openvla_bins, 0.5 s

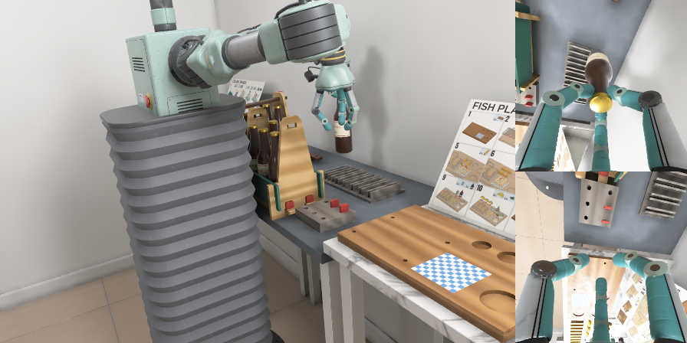R 203 -121 1064, 16 91 37, 98 -19 4, 38, tips 0 -27 147, 23 13 146, -23 14 147. L 288 -275 1477, 19 93 32, 26 -36 89, 21, tips 0 18 146, 17 -10 146, -16 -10 146. Base. Camera 538, -11 -94 -31

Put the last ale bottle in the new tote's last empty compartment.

128 128 128 128 128 128 68 128 128 128 128 128 128 128 128 128 79 120 53 134 183 147 36 128 128 128 128 128 128 128 128 128 128 128 128
